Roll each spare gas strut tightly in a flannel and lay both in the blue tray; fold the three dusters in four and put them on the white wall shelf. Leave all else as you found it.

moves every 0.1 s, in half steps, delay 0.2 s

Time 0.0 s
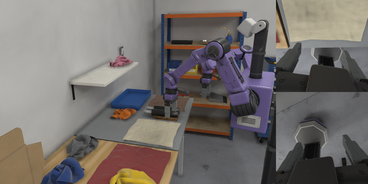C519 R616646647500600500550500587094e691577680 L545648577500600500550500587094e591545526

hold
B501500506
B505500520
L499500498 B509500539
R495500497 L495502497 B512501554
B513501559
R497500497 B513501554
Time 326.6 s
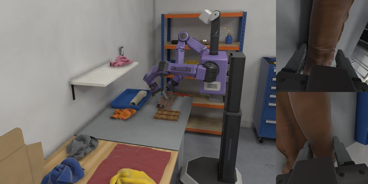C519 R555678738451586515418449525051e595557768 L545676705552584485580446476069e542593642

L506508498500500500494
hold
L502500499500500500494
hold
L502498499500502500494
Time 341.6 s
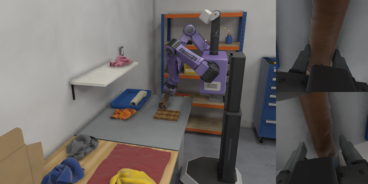C519 R560672736476597507407475528079e601540744 L549677704466593510589536473052e557559648

L500500500505500517500
hold
hold
hold
hold
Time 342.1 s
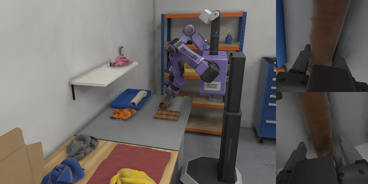C519 R561672736480598506406479528079e601540746 L550677703451586515582551475052e561559654

R498514501500500500495
R494528500
R492540500500500500493e463524448
R490540501500500500494e463528453
R494530502e474520470
hold
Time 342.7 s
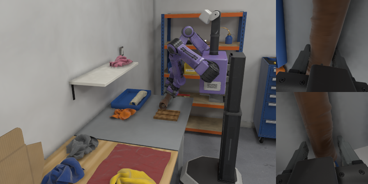C519 R560676736480598506406479528068e597542741 L550677703451586515582551475052e561559654

hold
R500500500500500500493
hold
R500500500500500500493
hold
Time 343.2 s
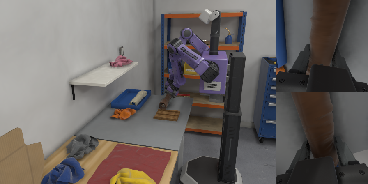C519 R560679737480598506406479528061e594545737 L550677703451586515582551475052e561559654

R500500500500500500493
hold
hold
hold
R500500500500500500493 L500500500502500499512
L502496499e491504492
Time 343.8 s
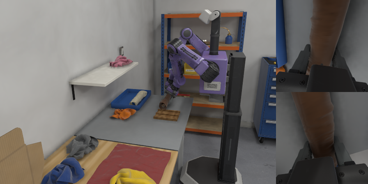C519 R560679737480598506406479528052e594545737 L549677703451586515582551475052e561559654

L504492499500500500510e485504486
L506488500498500492500
L506488498495500483500
L504494501492500473500
L502500499490500467500
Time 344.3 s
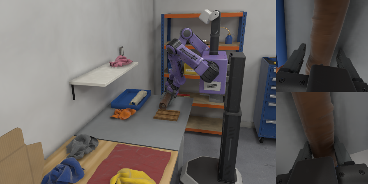C519 R560679737480598506406479528052e594545738 L550676703453587514583549475074e559559652

L498504501490500466500
L498508501491500465494
L496514501494500473500
L496520501494500481500
hold
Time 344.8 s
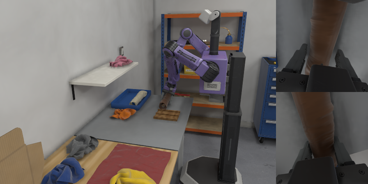C519 R560679737480598506406479528052e594545738 L550676703474596508592527472068e552561644

hold
L500502500
L500502500500500500493
hold
L500500500500500500493
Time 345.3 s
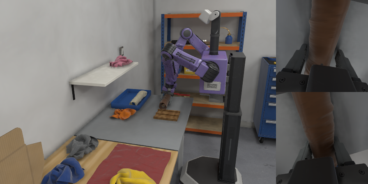C519 R560679737480598506406479528052e594545738 L550679703480598506594521472067e549565642

hold
L502500499500500500493
hold
hold
hold
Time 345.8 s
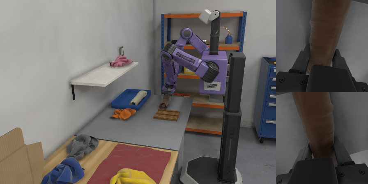C519 R559679737480598506406479528052e594545738 L549679704480598506594521472052e549565642

L502500499500502500493
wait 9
Le511488509
Le522478518
R498496501 L500494500e527470521
R498484501e512490517 L500484500
R496472501501500502500e523482533 L498470501501500502500
R492460502501500504500e532478549 L494460502
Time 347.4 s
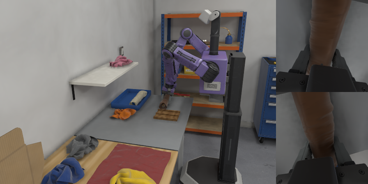C519 R560679737480598506406479528052e594545737 L550679704480598506594521472052e552563645

R486454502502502506500 L486454502502502506500
R475450506502502508500 L475450506502502508500
R462448507503502511500 L464444507503502511500
R451446511504500513500 L455442510504500513500
R445446511504500513500 L447442510504500513500
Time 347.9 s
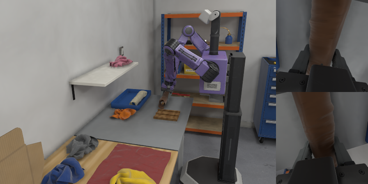C519 R557672737478597507407477528052e600541745 L547672704478597507593523472052e554557643

R443446511504500513500 L443444511504500513500
R441450512504502513500 L441450512504502513500
R437454513505502515500 L437456513505502515500e500494485
R433460514505500515500 L433462514505500515500e497500490
R429466513505500515500 L431468513505500515500e494504494
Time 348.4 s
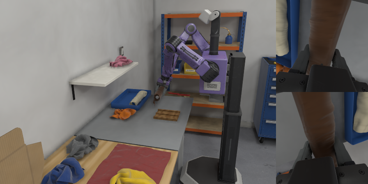C519 R546661739469595509409468527052e605538750 L536661706469595510591532473052e556553639

R427472514505500515500 L429472513505500515500
R427474514505500515500 L427474516505500515500
R427476514505500515500e482512495 L429474515505500515500
R427476514503502516500 L429476513503502516500
R427478514503500516500 L429478513505502515500
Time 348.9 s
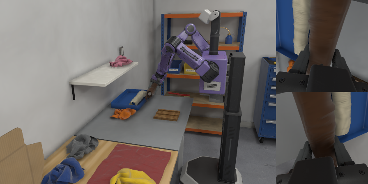C519 R531655743459591513413457526052e604539750 L521655709459590513587543474052e555553637

R427484514503500516500 L427484516505502515500
R427488514505500515500 L429488515505500515500e488522508
R426492512505502515500 L429492513505500515500
R426494512505502515500 L429496513505500515500
R428496511505500515500 L429496513505502515500
